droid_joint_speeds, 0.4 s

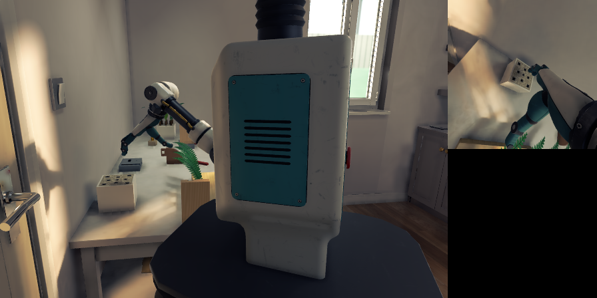R joints 40 37 90 42 -99 -22, 534 -446 975, -12 -16 -98, 92 35 -17, 96, tips 15 -36 106, 21 130 107, 4 130 108, -13 131 104, -30 123 86. Torso joints 330. Base. Camera -73 437 1269, 33 -91 -26, -94 -35 1

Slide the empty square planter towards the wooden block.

[0.02, -0.03, -0.03, -0.04, -0.01, -0.02, 0.00, 0.000, 0.000, 0.000, 0.000, 0.000, 0.000, 0.000, 0.000, 0.000, 0.000, 0.000, 0.000, 0.000, 0.000, 0.000, 0.000, 0.080, 0.032, -0.001]
